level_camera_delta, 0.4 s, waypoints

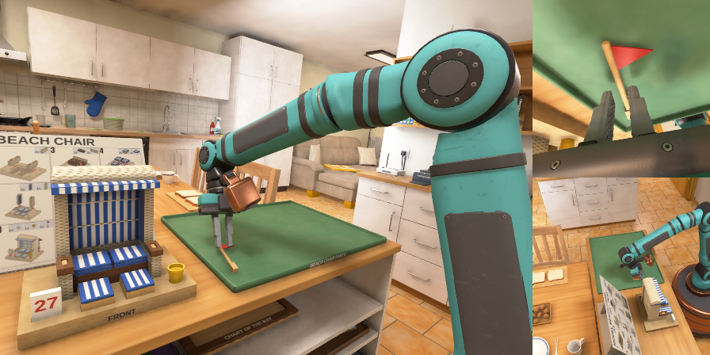R -79 297 670, 19 89 -41, 91 0 41, 17. Base. Camera 1136, 2 18 98, 100 -9 0

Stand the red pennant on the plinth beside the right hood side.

R500517500500500500483
